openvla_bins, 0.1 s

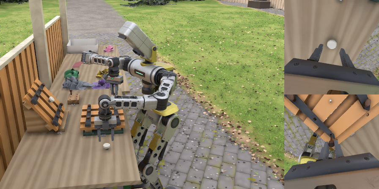R -181 -10 1811, -1 93 37, -93 -15 34, 18. L -188 230 1445, -1 93 37, 99 -5 14, 55. Base. Camera 818, 1 -93 -37

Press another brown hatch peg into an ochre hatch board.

128 128 128 128 128 128 0 128 128 128 128 128 128 128 128 128 128
